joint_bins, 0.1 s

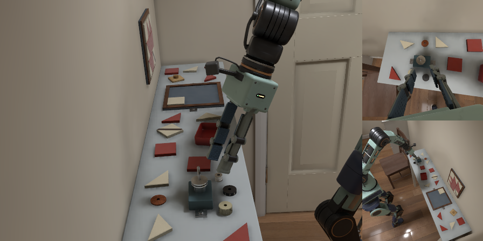R joints 24 39 43 110 -70 29 -114, 601 88 94, 42 2 -91, 2 -100 -1, 44. Torso joints 385. Base. Camera 840 725 518, -22 -87 -44, -95 29 -8

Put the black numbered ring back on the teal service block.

119 130 119 131 117 126 149 81 128 128 128 128
